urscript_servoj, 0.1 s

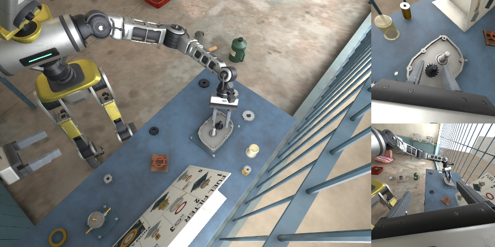R joints 53 27 -22 94 -63 88 -69, 428 -56 315, -23 94 -24, 87 31 38, 110. L joints 25 65 -17 64 -78 65 -61, 507 508 53, 54 -39 -74, -58 -81 0, 44. Torso joints 429. Base. Camera 821 162 905, -40 23 -89, 48 88 1
servoj([0.9190, 0.4710, -0.3917, 1.6441, -1.0959, 1.5312, -1.2043]) # right
rq_move(0) # right
servoj([0.4383, 1.1355, -0.3012, 1.1160, -1.3693, 1.1301, -1.0645]) # left
rq_move(154) # left
set_torso([0.429])
set_base([0.000, 0.000, 0.0000])

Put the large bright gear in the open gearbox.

servoj([0.4769, 1.1952, -0.2962, 1.1729, -1.3658, 1.1704, -0.9770]) # left
set_base([0.000, 0.000, 0.0001])
